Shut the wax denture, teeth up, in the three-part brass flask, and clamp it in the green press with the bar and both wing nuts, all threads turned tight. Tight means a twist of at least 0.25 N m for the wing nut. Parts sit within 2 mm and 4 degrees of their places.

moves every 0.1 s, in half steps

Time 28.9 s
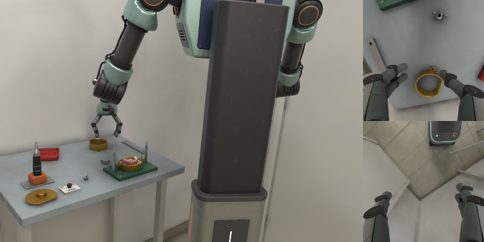C515 R594567632500600500401500484126t500425646i512574647m488574647e604536558 L423608587501600500409500458064t500541645i512460646m488460647e444541510

L439516578500518502500
L458518553502512500500
L477512526502506500500
L493506505
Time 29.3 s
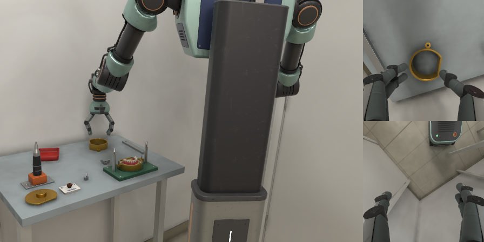C515 R594568633500600500401500484126t500425646i512574647m488574647e605536558 L413612599501600499406501467064t500541645i512460646m488460647e442535527

hold
hold
hold
L500508500t500503500i500496500m500497500
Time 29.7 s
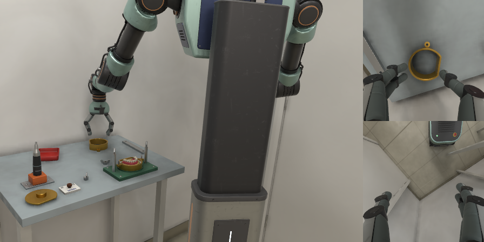C515 R594567632500600500401500484126t500425646i512574647m488574647e605536558 L413612599501600500406500467064t500541645i512460646m488460647e443534528

L500516498500502500500t500512500i500488500m500489500
L502530498t500519500i500481500m500481500
L503542496
L503544496
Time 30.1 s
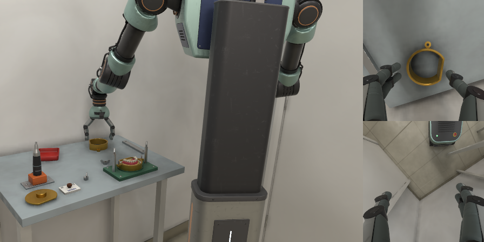C515 R594567632500600500401500484126t500425646i512574647m488574647e605536558 L413618600501600500405501468096t500557646i512444647m488444647e444533531

L500536498
L500522498
L500510498
hold
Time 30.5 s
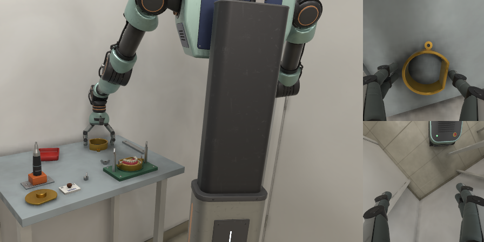C515 R594567632500600500401500484126t500425646i512574647m488574647e605536558 L413624600501600500405500468102t500560645i512441646m488441647e444531535

hold
hold
L501498496500502500500
Lt500493500i500505500m500504500
Lt500485500i500513500m500511500
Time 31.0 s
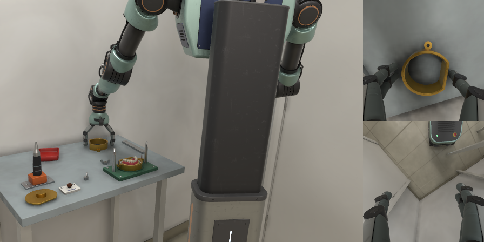C515 R594567632500600500401500484126t500425646i512574647m488574647e605536558 L413625600501600500405500469101t500559645i512442646m488441647e444531535

Lt500487500i500513500m500512500
Li500513500m500512500
Lt500508500i500501500m500511500
Lt500495501i500510500m500507500
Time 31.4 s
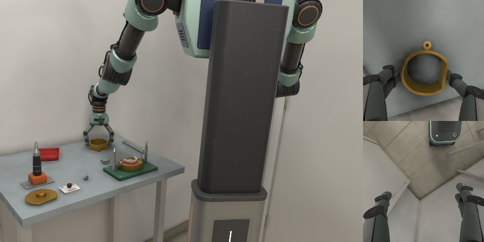C515 R594567632500600500401500484126t500425646i512574647m488574647e605536558 L413624600501600500405501469081t500551646i512453646m488453647e444531535

Lt500479499i500518499m500514499
Lt500466496i500526497m500522497
L503494496m500523497
L506488491500502500500t500464493i500531495m500529495
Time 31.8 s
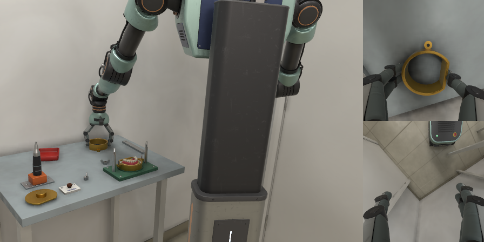C515 R594567632500600500401500484126t500425646i512574647m488574647e605536558 L413624599501600499405500469077t500550646i512456646m488456647e445531535

L511478486502506500500t500464493
L521462473502514500500
L530446461500520500500
L533442455500522500500
